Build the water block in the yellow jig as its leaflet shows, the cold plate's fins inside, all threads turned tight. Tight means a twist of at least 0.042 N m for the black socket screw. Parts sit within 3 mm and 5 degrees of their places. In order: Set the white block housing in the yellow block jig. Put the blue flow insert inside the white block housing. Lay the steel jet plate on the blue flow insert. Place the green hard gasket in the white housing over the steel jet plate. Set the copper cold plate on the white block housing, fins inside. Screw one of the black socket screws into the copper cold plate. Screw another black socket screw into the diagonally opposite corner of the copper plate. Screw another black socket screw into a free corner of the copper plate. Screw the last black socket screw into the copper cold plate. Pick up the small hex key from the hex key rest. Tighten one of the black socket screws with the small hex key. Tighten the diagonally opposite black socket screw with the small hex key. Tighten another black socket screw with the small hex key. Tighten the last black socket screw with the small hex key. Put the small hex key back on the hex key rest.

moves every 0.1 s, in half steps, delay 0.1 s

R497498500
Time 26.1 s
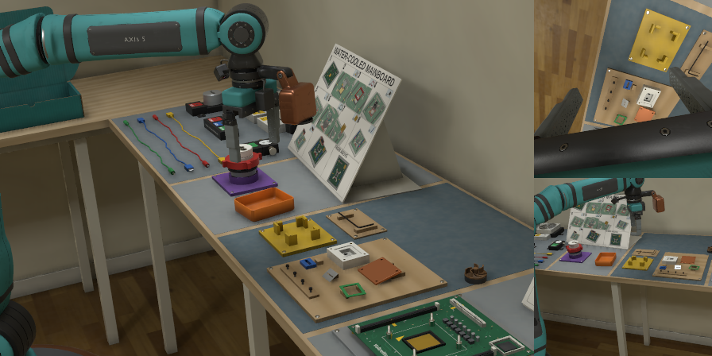C520 R484635651500600500561500579110

E500510
E500535
E501569
E501598
E501612
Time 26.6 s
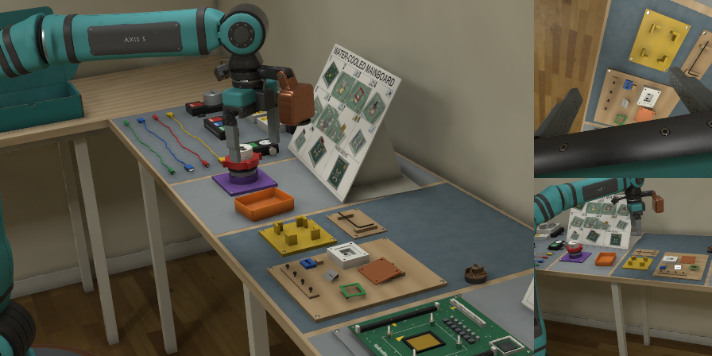C520 R484635651500600500561500579110

E501603
E501575
hold
hold
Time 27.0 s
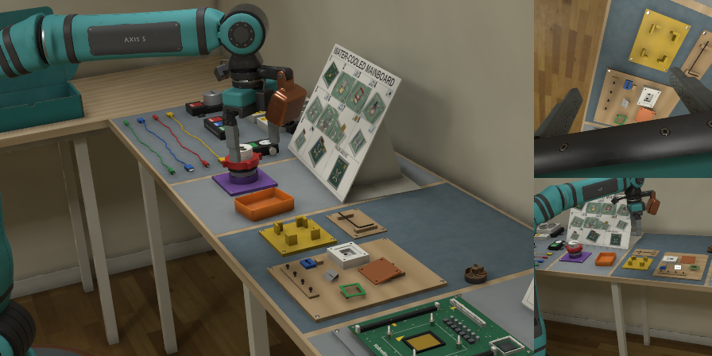C520 R484635651500600500561500579110

hold
hold
hold
hold
R501494489498488491500
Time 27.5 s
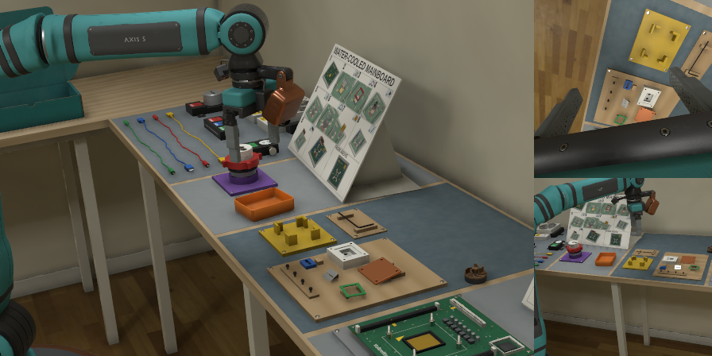C520 R484635651500600500561500579110

R507492480498476481500
R513490470497466472500
R515490465497462471500
R516490466495460470500
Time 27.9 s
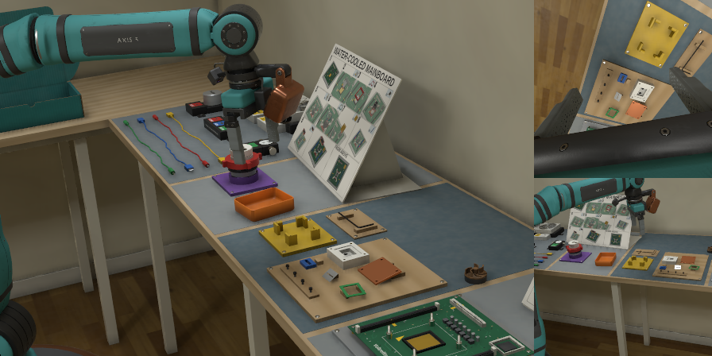C520 R485635648509600500551496586110

R517490465494458469500
R517488465495458467500
R514488466495458467500
R516488465495460468500
